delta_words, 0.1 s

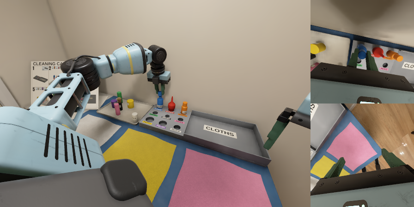R 284 204 131, 0 100 0, 57 0 -82, 110. L 28 277 612, 11 97 20, 90 -1 -43, 23. Base. Head 55 30. Camera 407, 0 50 87, 100 0 0

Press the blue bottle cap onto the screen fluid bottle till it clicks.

R right 0 L right 0 tipaway 0 close 22 E500500
